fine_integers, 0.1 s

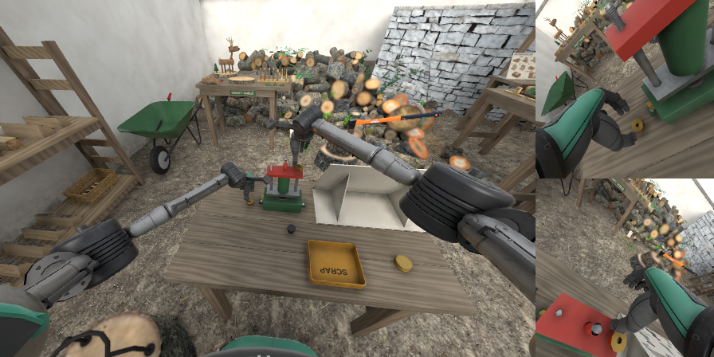R 677 -43 211, 0 0 -100, 100 -2 0, 76, tips 14 3 124, 21 94 126, 4 94 125, -12 95 122, -28 96 107. L 603 135 61, -1 1 -100, -100 2 1, 43, tips 15 -18 124, 24 -76 126, 7 -76 125, -10 -40 66, -21 -39 60. Base. Head 5 40. Camera 102 9 610, 74 7 -67, 9 -100 0
67687,-4283,21075,-22428,-21977,35,7552,1425,347,12447,2092,9378,12579,405,9419,12534,-1247,9531,12168,-2763,9591,10659,60271,13485,6132,21966,-22454,-181,4254,1495,-1806,12435,2403,-7561,12572,654,-7560,12543,-971,-4011,6581,-2144,-3880,5951,0,0,0,895,6965

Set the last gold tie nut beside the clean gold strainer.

65099,-3814,21036,-22460,-21976,1,7819,1548,1,12442,2094,9340,12560,403,9469,12533,-1250,9515,12170,-2759,9605,10696,60202,13407,6210,21972,-22465,-174,4236,1502,-1816,12437,2399,-7568,12570,648,-7479,12534,-975,-4005,6573,-2143,-3923,5934,-7,-6,-3,905,6964
